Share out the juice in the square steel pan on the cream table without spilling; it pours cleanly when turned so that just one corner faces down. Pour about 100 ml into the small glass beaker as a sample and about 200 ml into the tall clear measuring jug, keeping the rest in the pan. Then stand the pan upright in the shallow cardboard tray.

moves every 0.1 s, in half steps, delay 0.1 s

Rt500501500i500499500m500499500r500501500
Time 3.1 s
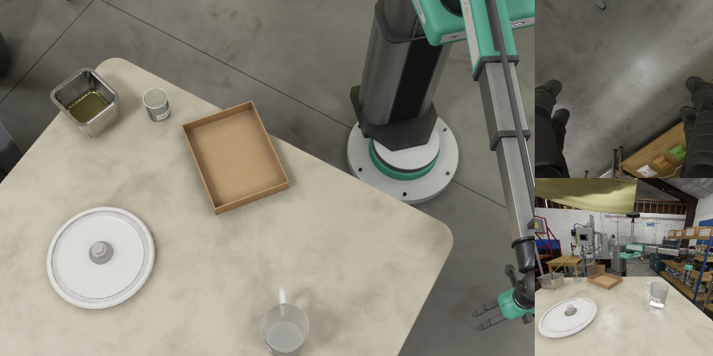C565 R649941365500600500597500523126t518426647i518574647m482574647r482426647e648879390

R494500499498502500500t500509500i500491500m500491500r500509500
R484500498494508499500t500512500i500488500m500488500r500512500
R463498495486516498500t500511500i500489500m500489500r500511500
R443496494477524497500t500508499i500490499m500490499r500510499
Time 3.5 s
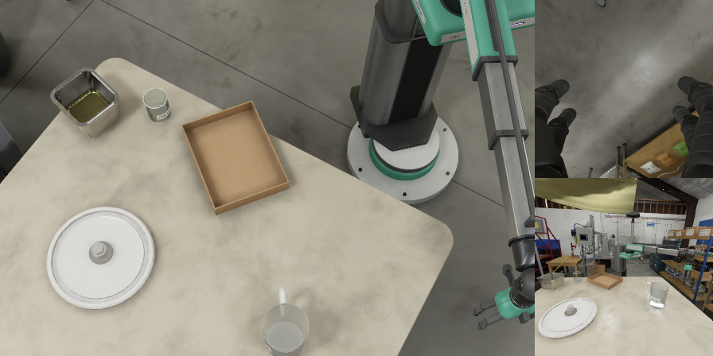C565 R644941364500600494599501517108t518438647i518562647m482562647r482438647e644879392

R418492493469534494500t500506500i500489500m500489500r500511500
R398486492463542493500t500505500i500489500m500489500r500511500
R386478495458548492500t500506500i500488500m500488500r500512500
R381472498458548490500t500507500i500489500m500489500r500511500
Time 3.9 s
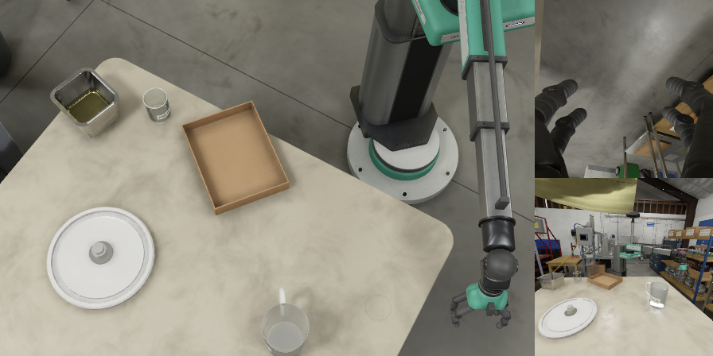C565 R623938362500595468599496486088t518445647i518549647m482549647r482451647e626879406

R379468502462548487500t500508500i500489500m500489500r500511500
R380466506464546487500t500508500i500490500m500490500r500510500
R383464512466546487500t500509500i500495500m500495500r500505500
R383464516466544485500t500509500i500496500m500496500r500504500
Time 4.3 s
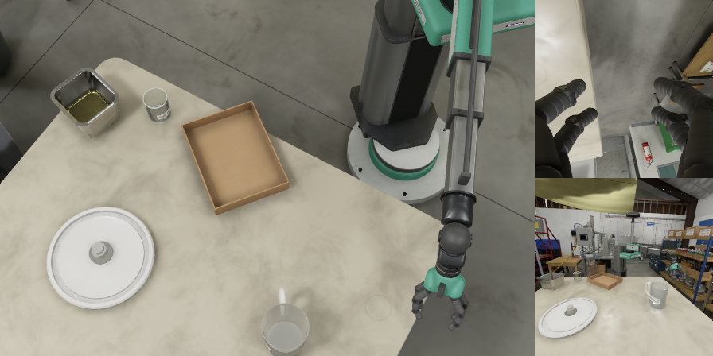C565 R596930362493582444587477456067t518455647i518538647m482538647r482462647e606879421

R384462520468542484500t500509500
R384462524470542484500t500503500i500490499m500490499r500510499
R385464528470540484500t500514497i500475494m500475494r500525494
R385464530472538484500t500502500i500501500m500501500r500499500
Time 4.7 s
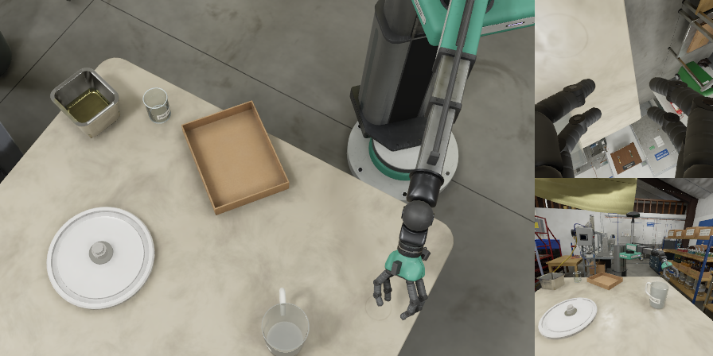C565 R570922367482569429565454439047t518464646i518528646m482528646r482472646e589880434

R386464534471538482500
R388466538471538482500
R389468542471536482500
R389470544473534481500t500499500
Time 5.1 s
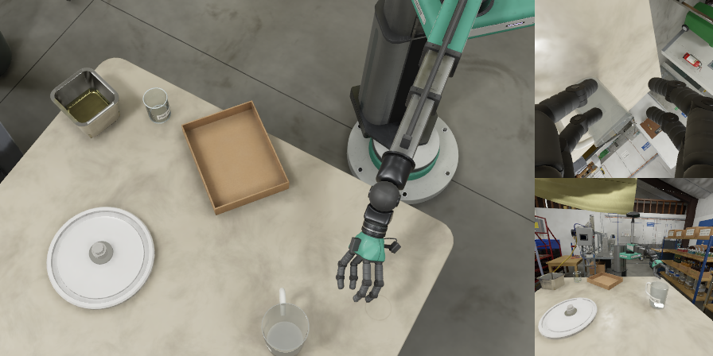C565 R544914376470556422538433437054t518465647i518535647m482535647r482465647e573880446

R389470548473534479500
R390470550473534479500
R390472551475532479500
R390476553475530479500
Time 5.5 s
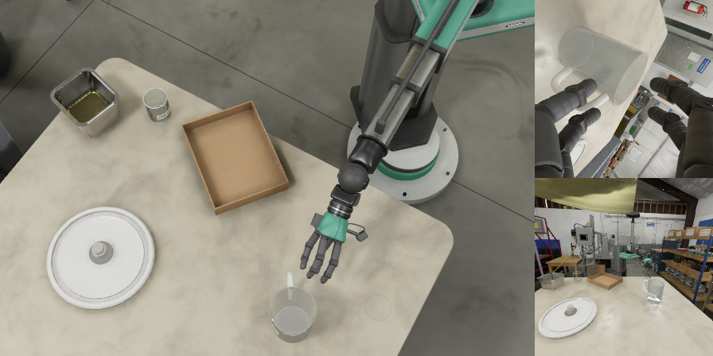C565 R519907387459546421511417446055t518464647i518536647m482536647r482464647e558879456

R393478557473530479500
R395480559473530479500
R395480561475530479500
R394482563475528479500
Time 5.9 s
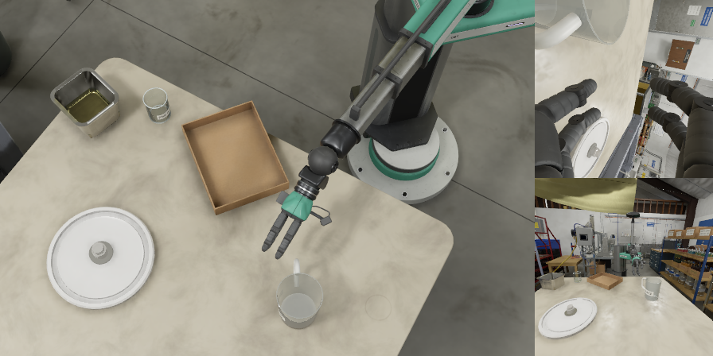C565 R495903400448538423486408464055t518464647i518536647m482536647r482464647e542879466

R396484565475528479500
R398486567475528481500
R399488570475526481500
R399490572475526479500
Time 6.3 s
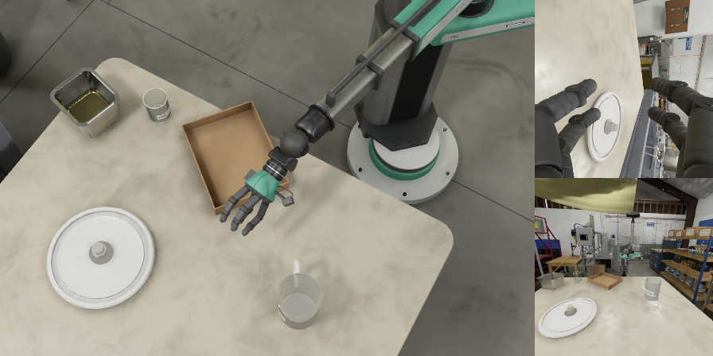C565 R472899415438532428466407487055t518464647i518536647m482536647r482464647e527879477

R401492574475526479500
R403494574475526479500
R404494578475526479500
R404496580475524481500
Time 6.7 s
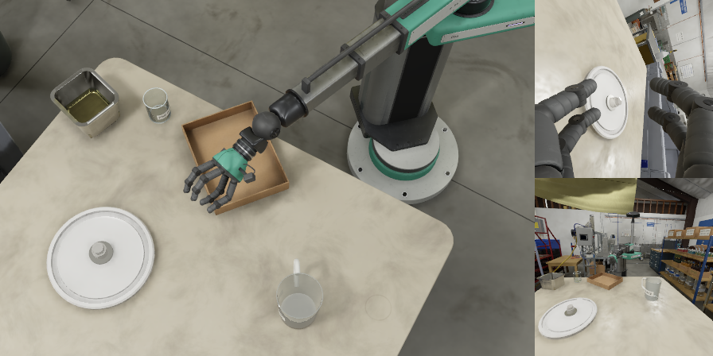C565 R449898432430530435451414514055t518464647i518536647m482536647r482464647e512879488

R406496582475524481500
R407498584473524479500
R409500585473524479500
R411502587475524481500
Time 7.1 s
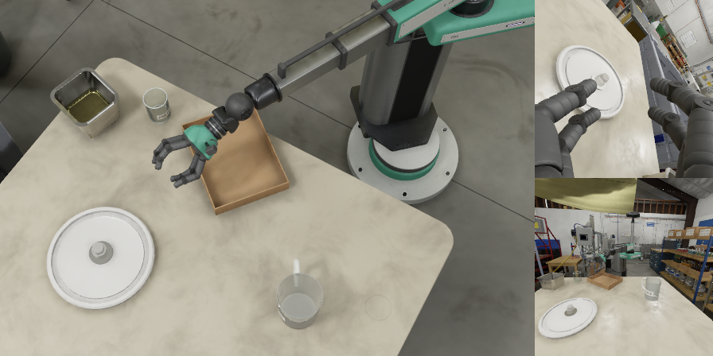C565 R428897451424529442443428540055t518464647i518536647m482536647r482464647e496879500

R413502589475522481500
R416504590475522481500
R418504592475522481500
R418504594475524481500
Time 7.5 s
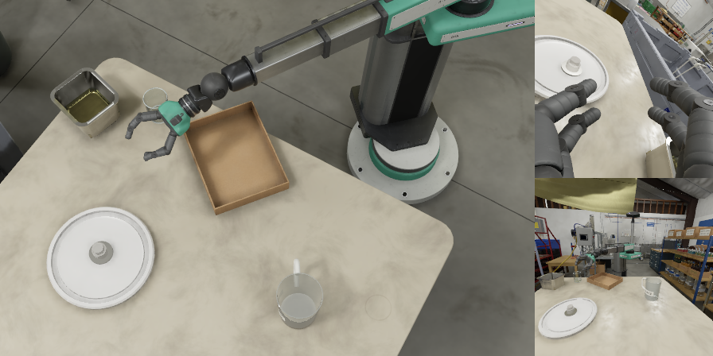C565 R409898471419530450442447562055t518464647i518536647m482536647r482464647e482879513

R420506596475524483500
R425508597475522483500
R429508597473522483500
R430508596473522483500
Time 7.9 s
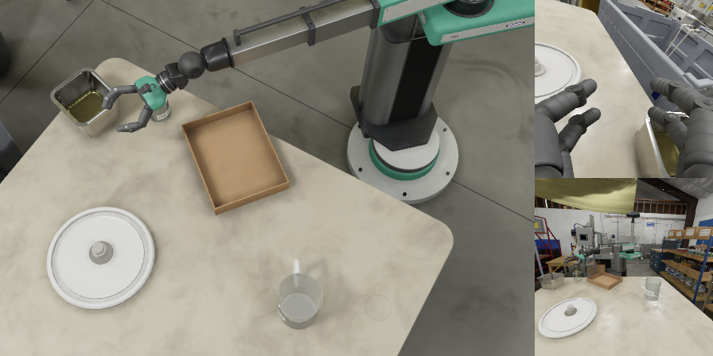C565 R392899493415532458448469580055t518464647i518536647m482536647r482464647e468879528

R439508587478518485500
R453506571484514488500
R469504551489512491500
R480502533493508495500
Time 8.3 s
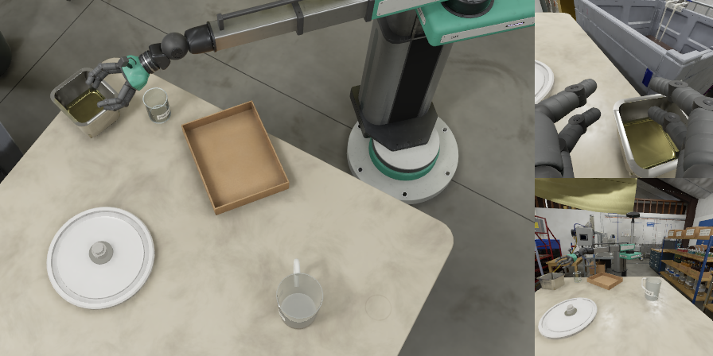C565 R381901510414535463456485589055t518464647i518536647m482536647r482464647e458880539

R490500516495504497500
R497500506
hold
hold
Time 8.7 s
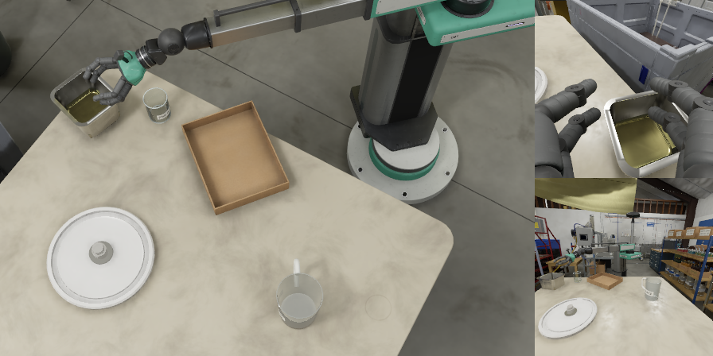C565 R380901512414535464457488590055t518464647i518536647m482536647r482464647e457880541

hold
R500504498
R500518500e500518498
R500536500e500536500
R500550500e498544500
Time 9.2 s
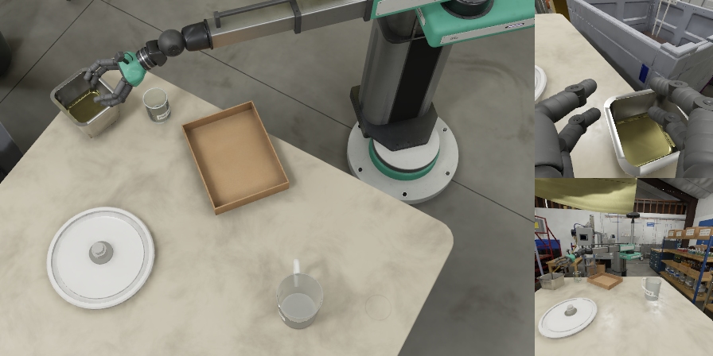C565 R380905512414535464457487590055t518464647i518536647m482536647r482464647e457884541

R500552500e498544498
R500550500e498542498
R500544500e500542500
R500528500e502534500
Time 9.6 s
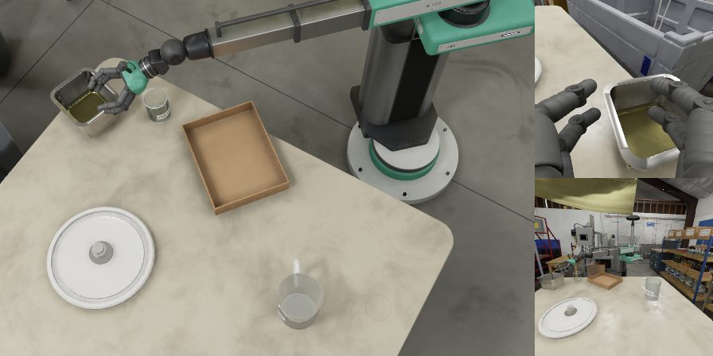C565 R380916512414536464457487590055t518464647i518536647m482536647r482464647e457894541

R500510500
hold
hold
hold
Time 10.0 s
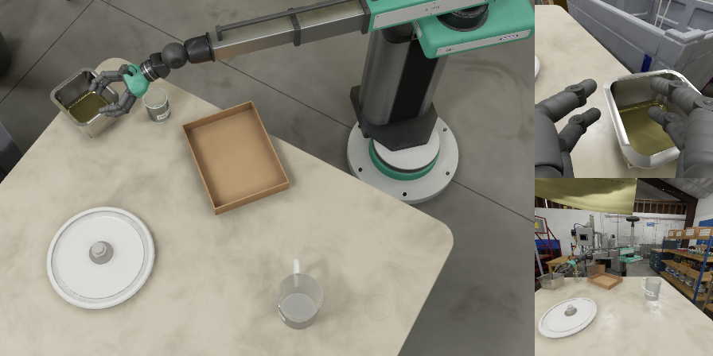C565 R380917512414535464457487590055t518464647i518536647m482536647r482464647e457895541

R495506497504502497500
R493514493507502495500
R488528486513504490500
R483538482518506485500
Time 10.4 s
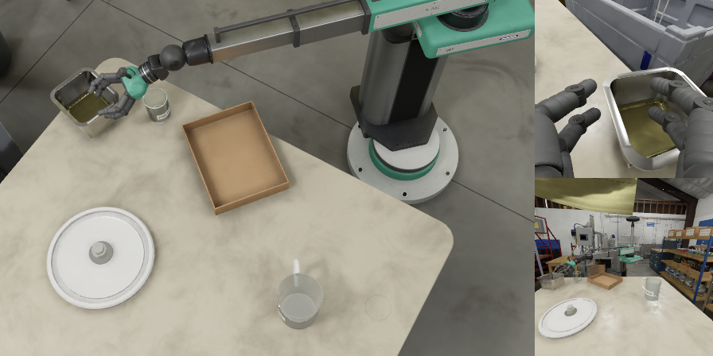C565 R379920510415541468458484590055t518464647i518536647m482536647r482464647e455895537

R483542480522506483500
R486544484524506483500t500504500i500496500m500496500r500504500
R490540489524508483500t500505500i500495500m500495500r500505500
R495534493524508485500t500505500i500495500m500495500r500505500
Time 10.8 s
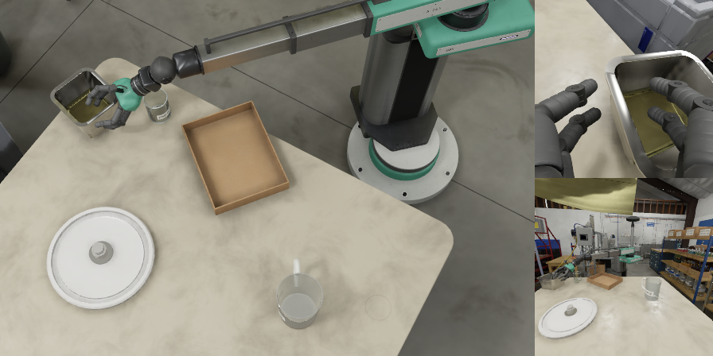C565 R375930507420556480460474588050t518467647i518533647m482533647r482467647e449895527

R499526494520506487500t500505500i500495500m500495500r500505500
R499520496515504490500t500505500i500495500m500495500r500505500
R500514498509502493500t500505500i500495500m500495500r500505500
R500508500506500497500t500502500i500498500m500498500r500502500
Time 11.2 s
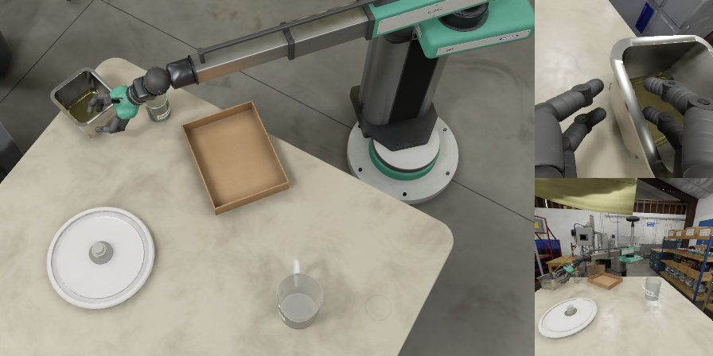C565 R375935507424564490461466586039t518473647i518528647m482528647r482472647e446895521

Rt500506499i500491498m500491498r500509498
Rt500502500i500497500m500497500r500503500
Rt500507499i500491498m500491498r500509498
Rt500502501i500499501m500499501r500501501
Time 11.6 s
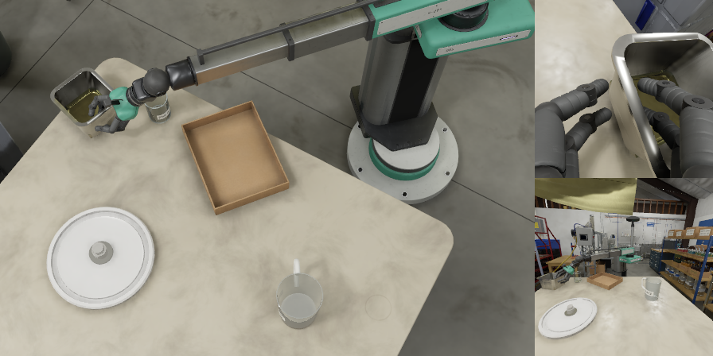C565 R375935507424564491461466585029t518477646i518522646m482522646r482478646e446896521

Rt500504501i500496501m500496501r500504501
Rt500504500i500497501m500497501r500503501
Rt500506500i500495500m500495500r500505500
Rt500506500i500495500m500495500r500505500
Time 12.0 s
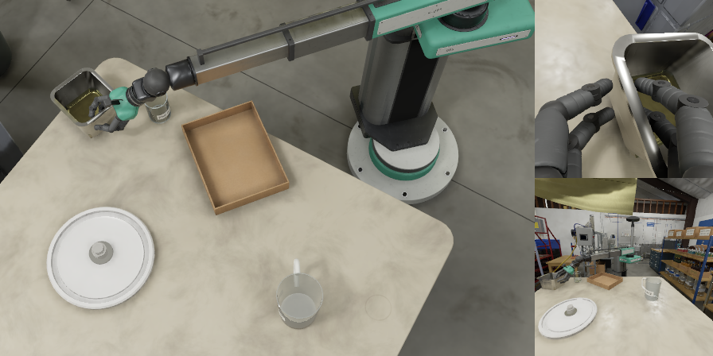C565 R375935507424564491461466585018t518483647i518518647m482518647r482483647e446896521

Rt500505500i500495500m500495500r500505500
Rt500506500i500495500m500495500r500505500
Rt500506500i500495500m500495500r500505500
Rt500505500i500495500m500499500r500505500
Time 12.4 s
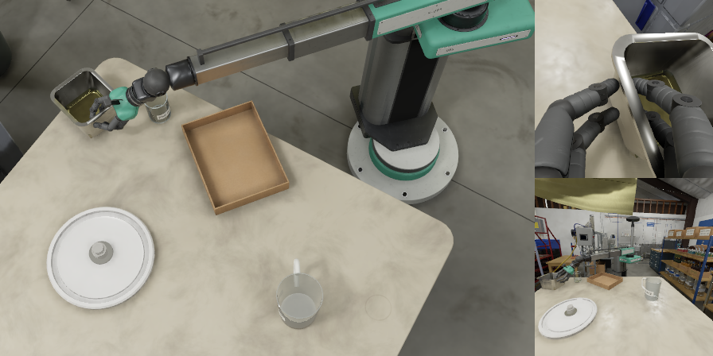C565 R375935507424564491461466585006t518490647i518512647m482513647r482488647e446896521

Rt500506500i500495500m500501500r500505500
Rt500501500i500499500r500505500
Rt500502499i500496499m500496499r500502499
Rt500509495i500485493m500484494r500512494
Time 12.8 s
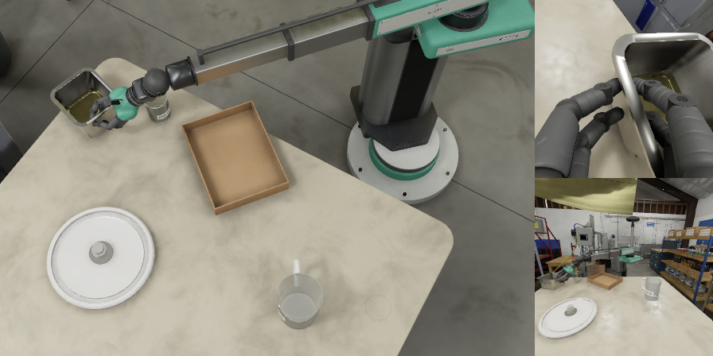C565 R375935507424564491460466585002t518493647i518511648m482513647r482493647e446896521

Rt500517491i500474486m500474487r500521487
Rt500521488i500470482m500471484r500525484
Rr500524486
R502500500500502500500t500519489m500473485
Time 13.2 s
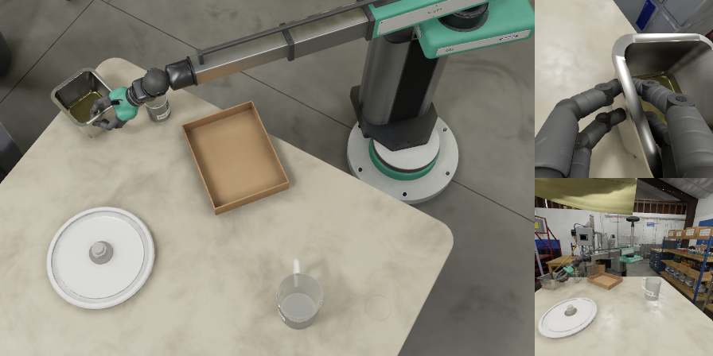C565 R375935507424564490460466585000t518495646i518509647m482510646r482496645e445896521

hold
hold
R500498500
R500488500e500488500
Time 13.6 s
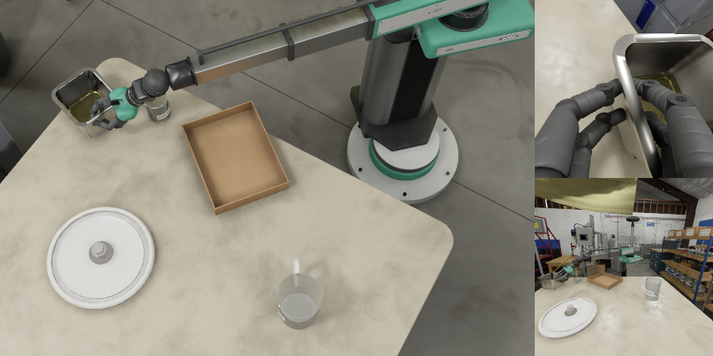C565 R375935507424564491461466585000t518495646i518509647m482510646r482496645e445896521

R502472500e500472500
R502456500e502462500
R502452500e502458498
R500456500502500502500t500516491r500525485e502462500
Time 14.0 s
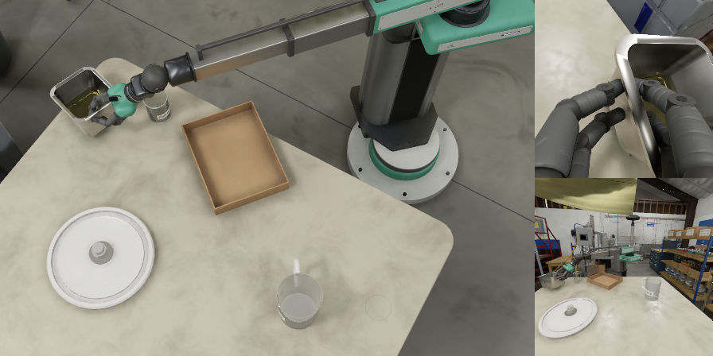C565 R375928507424565491461467586000t518496645i518510647m482509646r482494645e445888521

R502472502e500476498
hold
hold
hold
